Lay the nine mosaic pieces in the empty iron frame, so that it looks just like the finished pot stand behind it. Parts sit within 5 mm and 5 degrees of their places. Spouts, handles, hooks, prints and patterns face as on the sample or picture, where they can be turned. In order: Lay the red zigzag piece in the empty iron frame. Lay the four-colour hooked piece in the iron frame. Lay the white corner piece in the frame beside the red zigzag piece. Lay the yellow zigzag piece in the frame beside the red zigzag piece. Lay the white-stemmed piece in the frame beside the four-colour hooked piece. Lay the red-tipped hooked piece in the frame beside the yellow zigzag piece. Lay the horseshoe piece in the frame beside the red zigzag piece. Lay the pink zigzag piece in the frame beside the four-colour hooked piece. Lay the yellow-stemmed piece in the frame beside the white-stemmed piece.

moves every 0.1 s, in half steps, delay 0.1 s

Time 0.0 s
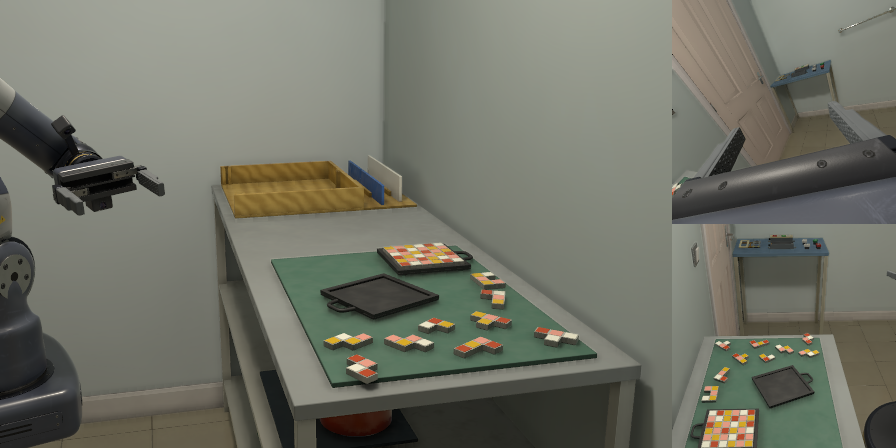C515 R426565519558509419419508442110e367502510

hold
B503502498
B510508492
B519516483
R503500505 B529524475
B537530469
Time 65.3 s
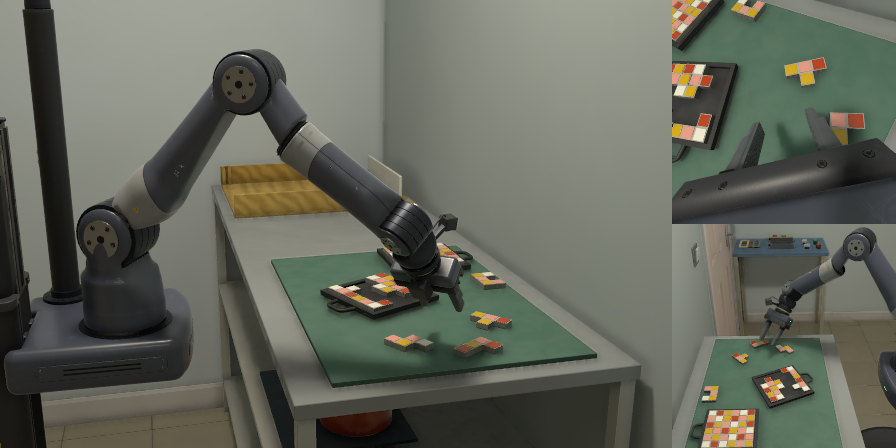C515 R551627574538575554584496446056e468527561

R546504448507530497500
R536504456506526499500
R525504468502518498500
R517506479502512498500
R508504489
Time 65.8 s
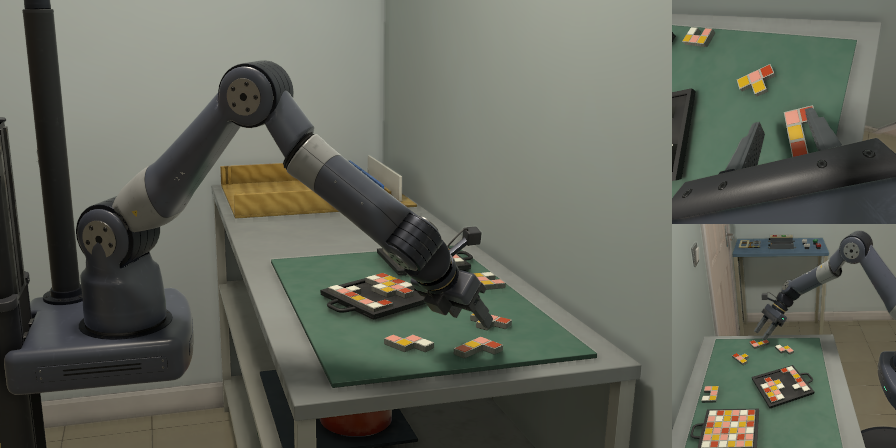C515 R562629562551572547568499427056e472532556

R500500498500502500500
hold
hold
hold
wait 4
R498508502500500500480
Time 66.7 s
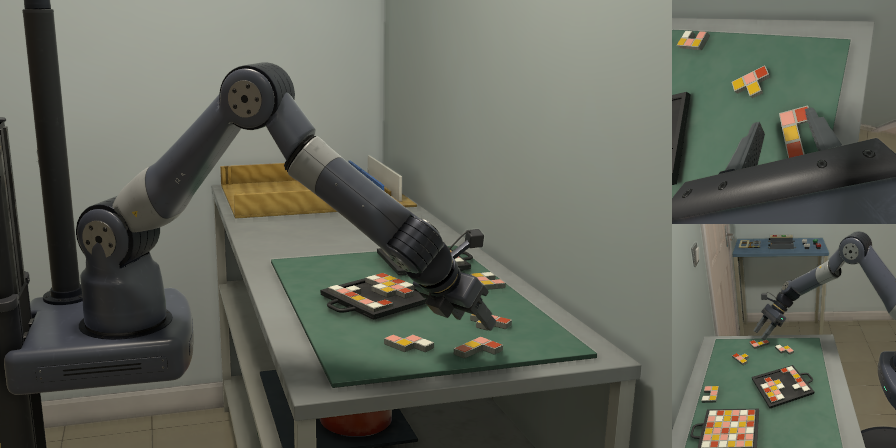C515 R562629562552572546568499426056e472532556

R498518502
R500522500500502500500
R500520500
R498520500
R498520500
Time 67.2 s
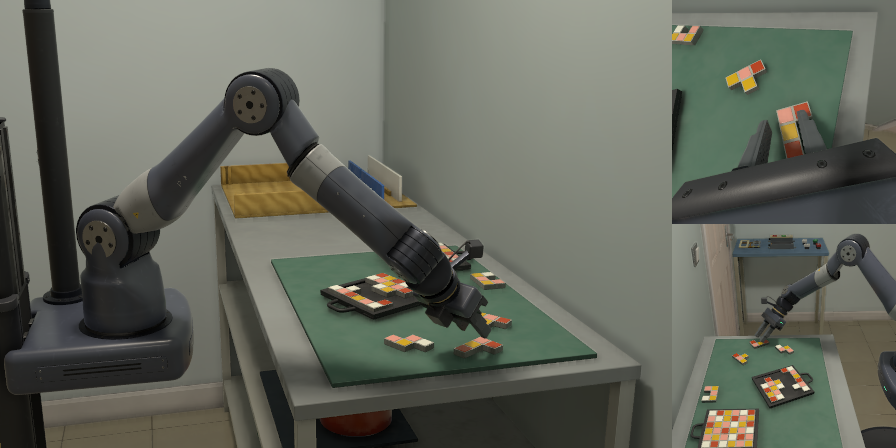C515 R562634562552572546567499426036e474534555

R498518500
R498516500
R498512500
R498508500
hold
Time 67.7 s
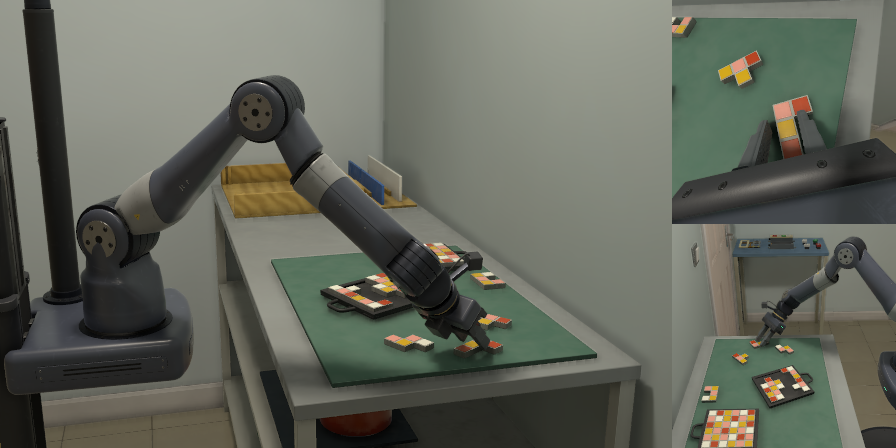C515 R562639562552572546567499426036e476537555

hold
hold
R500498500500500500464
hold
hold
hold
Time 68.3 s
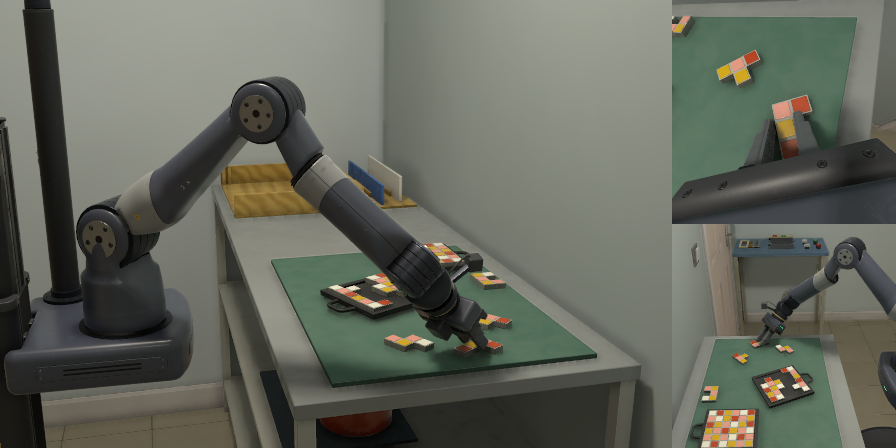C515 R563639562552572546567499426024e476537555

hold
hold
R498492500
R498480500
R493468505500500498500
R487460516501502494500
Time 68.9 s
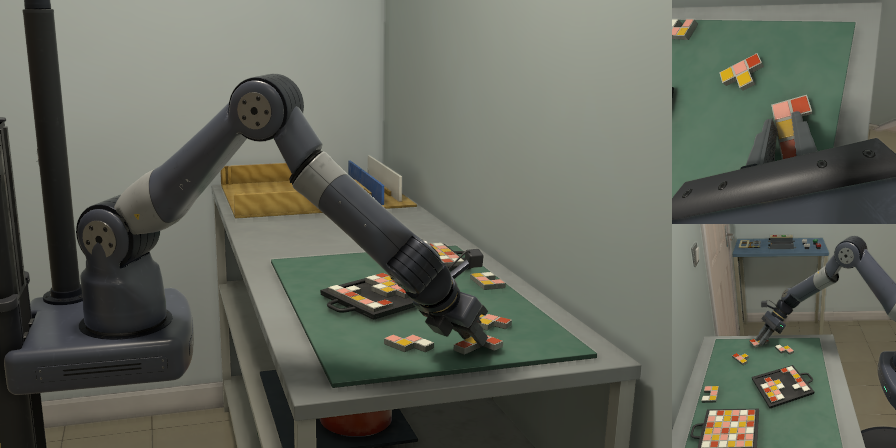C515 R562635562552572546567499426023e474535555

R477456534506504493500
R459458557510508492500
R448466575510508492500
R444476582509508496500
R446484583507508497500
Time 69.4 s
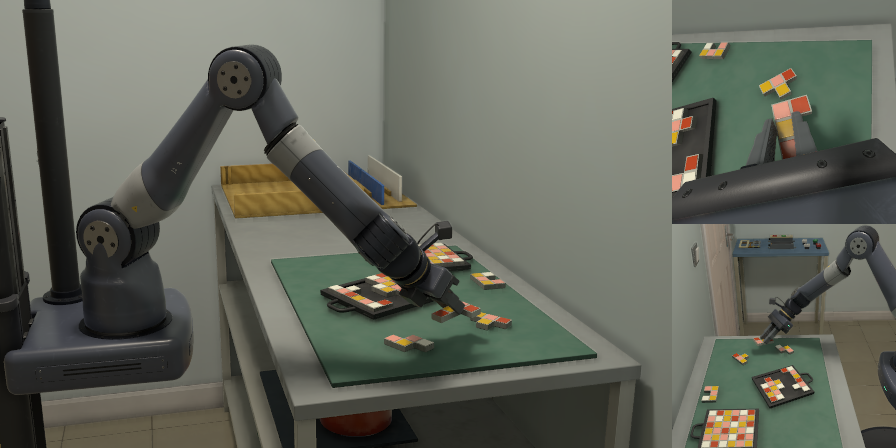C515 R552626578560565547562500421023e465523564

R444490580505508497500
R442494580504506499500
R444496580502506500500
R444498582500504502500
R442502584
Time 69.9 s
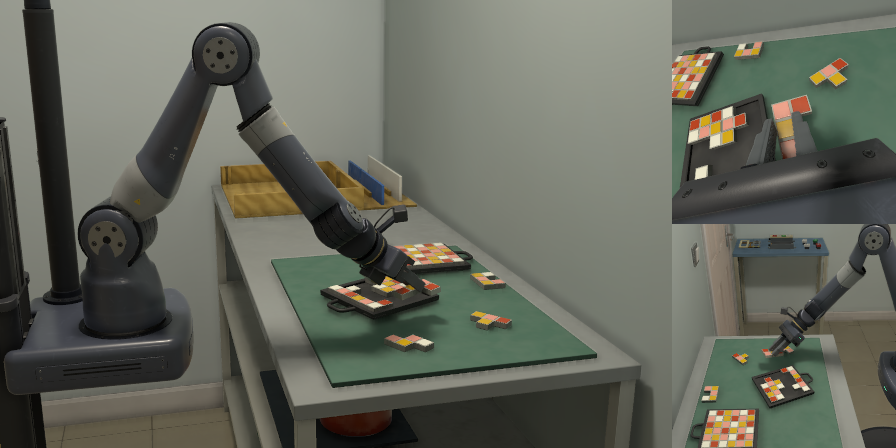C515 R537625601563564544556501417023e456516576

R444504582497500504500
R444506582495498503500
R444508582495496505500
R442512582495496505500
R448512575495494505500
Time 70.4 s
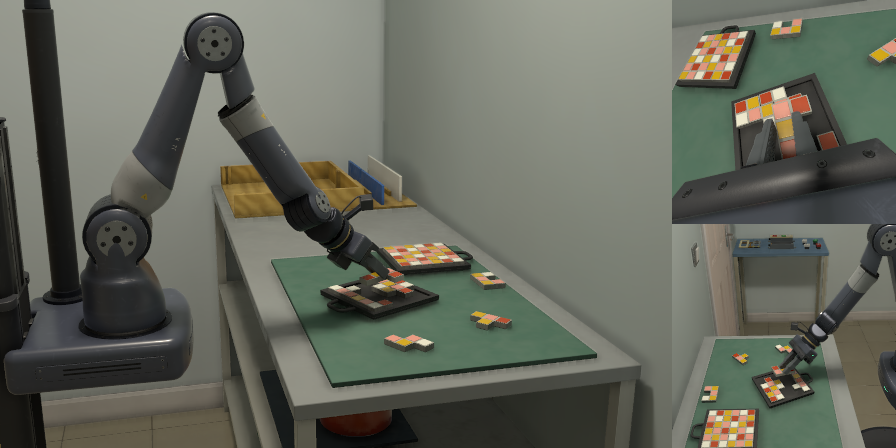C515 R523627621561567543558500418023e451513587

R454514562495494505500
R468516546495496505500
R477516530497498505500
R488512516499498504500
R495504505
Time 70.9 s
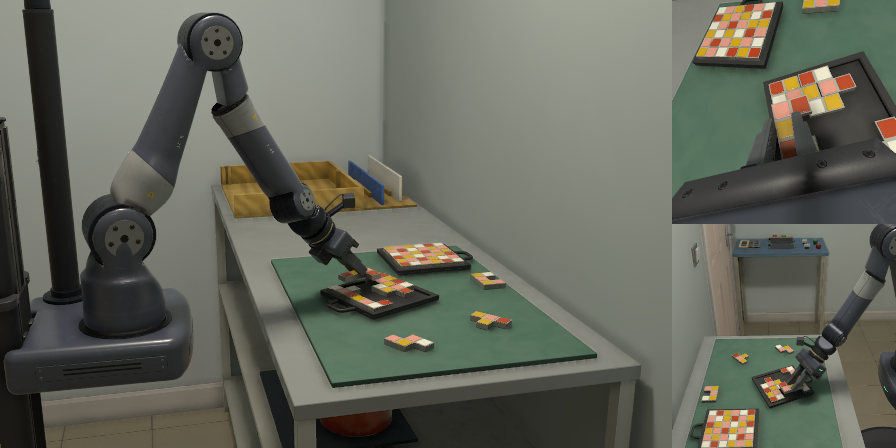C515 R514631635556572542560499420023e448513596

R498500500
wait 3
R500498498
R501498496
hold
hold
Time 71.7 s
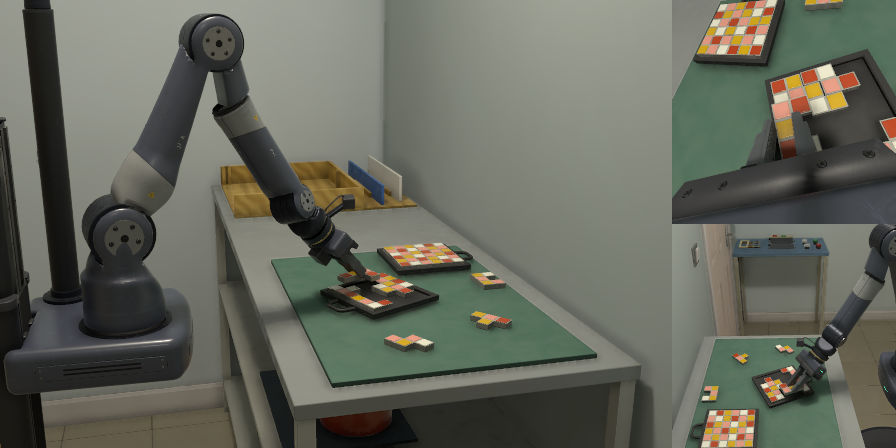C515 R514631635555572542561499421023e448513596

hold
R500502500
R500508500
R500510500
R500510498
R500512498
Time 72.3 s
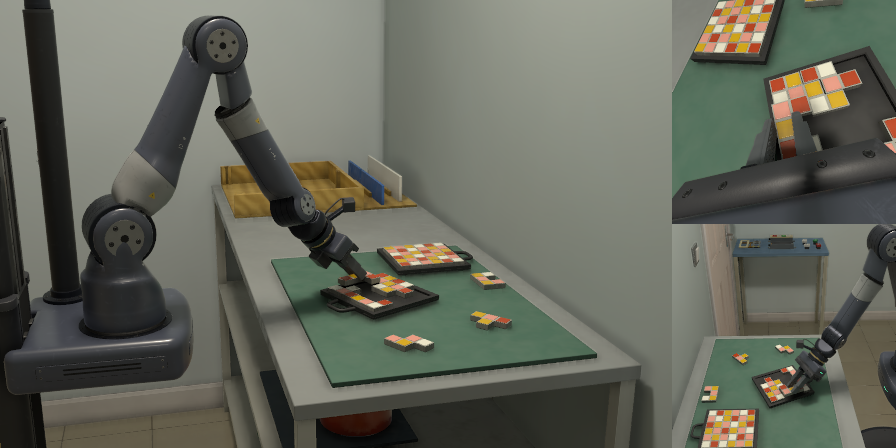C515 R514633635555572542561499421023e450514597

R498514498
R498512500
R498510500
R498506498
R498502498
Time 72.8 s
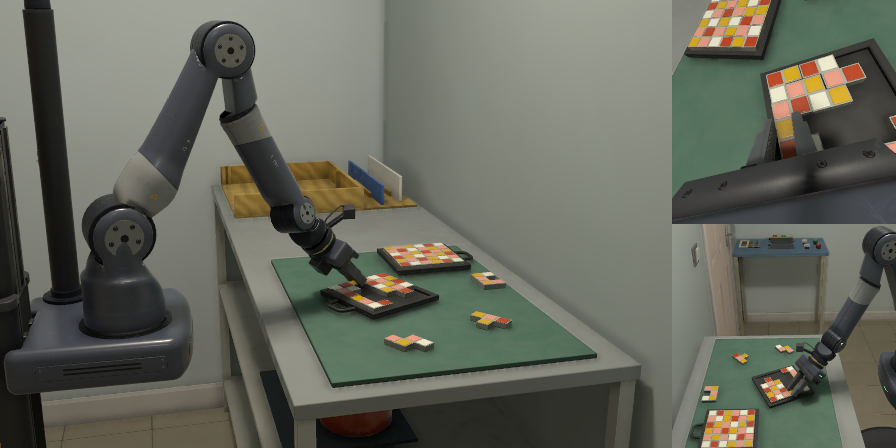C515 R514637635556572542561499421023e453516598

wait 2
R500500498500500500540
R500500498500500500540
R498498500500500500540
R498498500500500500540
R498498500500500500540
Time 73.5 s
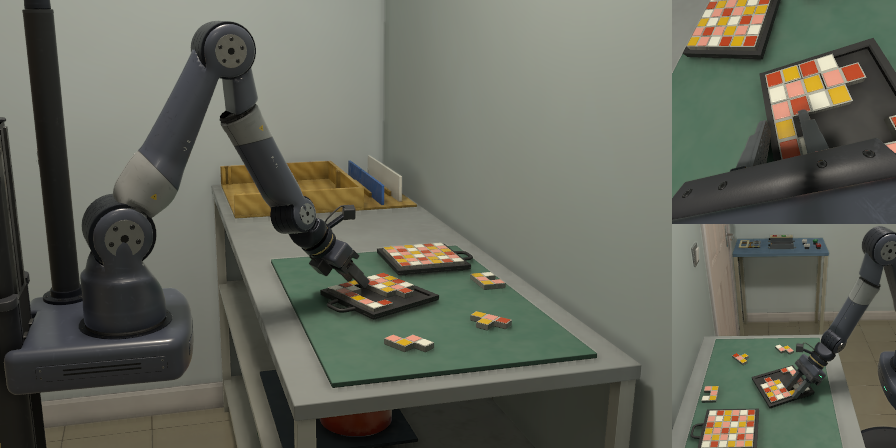C515 R514637635556572542561499421047e453517598

R500498498500500500534
hold
hold
hold
hold
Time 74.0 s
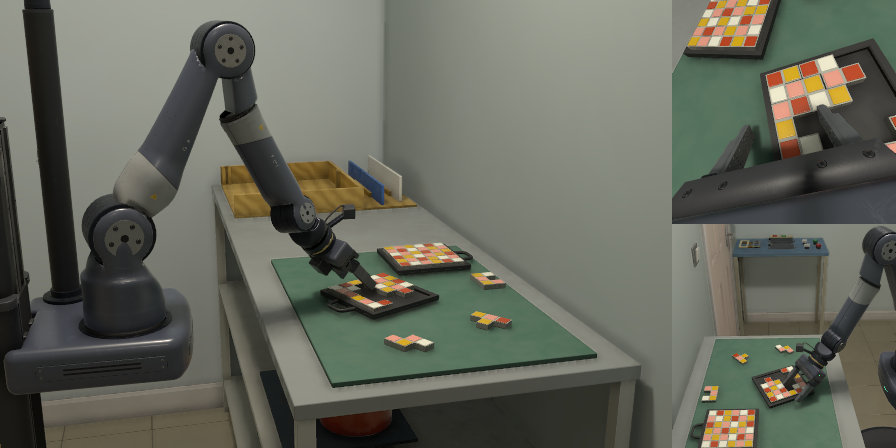C515 R514637635555572542561499421086e453516598

hold
R498496500
R498490498
R498482498
R510474500500502498500
R530474504499506496500
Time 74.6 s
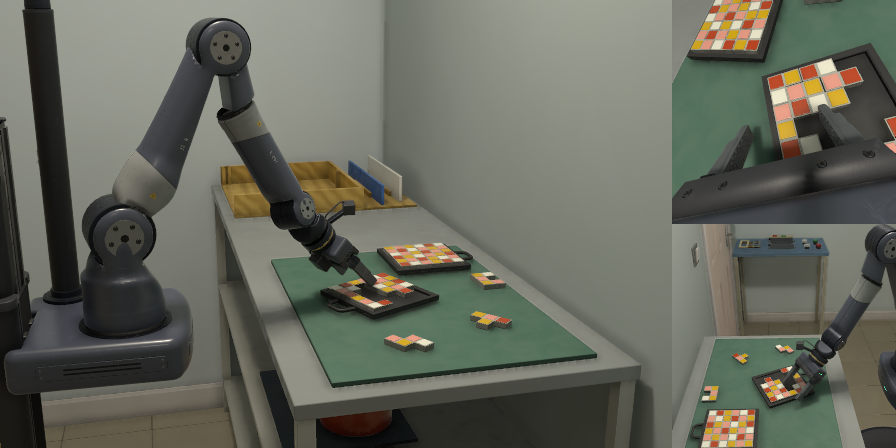C515 R514634635556572542561499421086e451515597

R558476508495510495500
R583480513492514498500
R599484517494516501500
R603486515496518501500
R603488513496520501500
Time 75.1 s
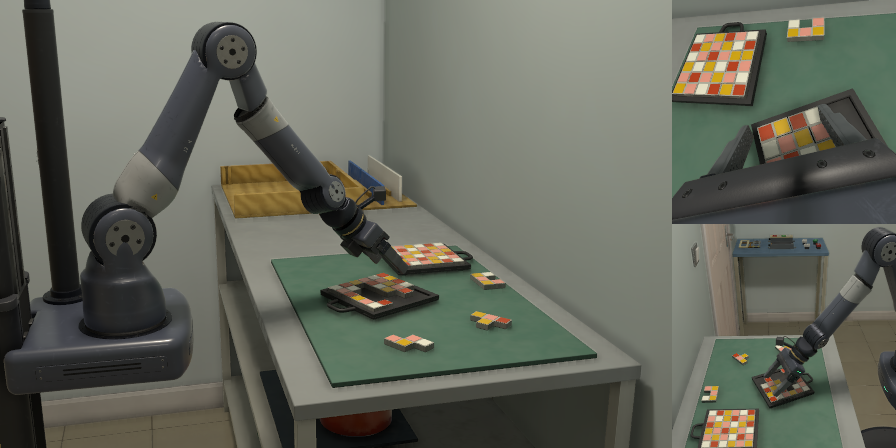C515 R535629639561573531551494414086e453517599

R603490513495520503500
R605490514497520504500
R603492513499518504500
R601496515501518504500
R601498515503518505500
